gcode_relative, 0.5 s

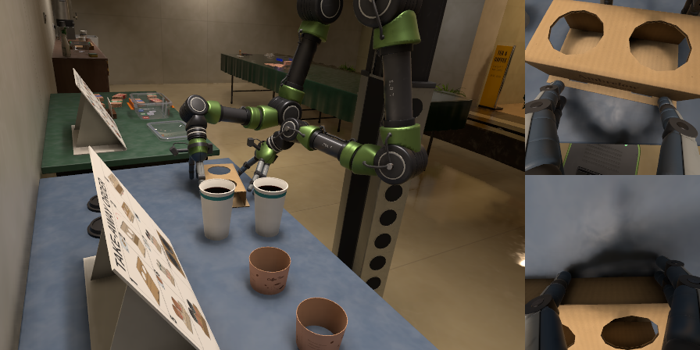R 501 -19 20, -1 0 -100, 11 -99 0, 120, tips 0 -69 146, 12 68 146, -12 68 147. L 350 -3 28, 60 18 -78, 19 -98 -9, 126, tips 0 75 146, 12 -74 147, -12 -74 147. Base. Camera 556 1060 520, -22 -89 -39, -97 21 6

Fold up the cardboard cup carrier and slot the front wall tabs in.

T1 G91 G1 X0.0 Y0.0 Z0.0 A0.0 B0.0 C0.0 S119.2
T2 G91 G1 X2.8 Y0.2 Z-3.4
